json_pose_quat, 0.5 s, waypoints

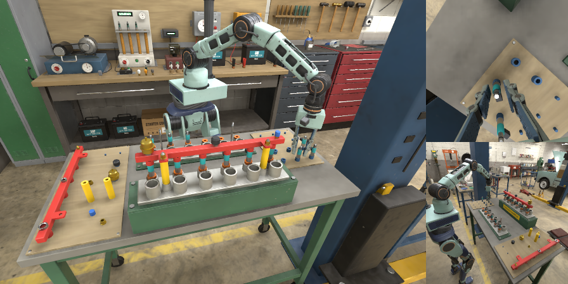R 637 190 55, 0 -1 -100, -76 -65 0, 32. Base. Camera 1110 -516 567, -73 43 -54, 49 87 3
{"arm": {"position": [0.637, 0.190, 0.055], "rotation": [0.003, 0.908, -0.420, 0.001], "gripper": 0.032}, "base": [0.000, 0.000, 0.000]}

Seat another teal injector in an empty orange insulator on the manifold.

{"arm": {"position": [0.637, 0.190, 0.056], "gripper": 0.000}}
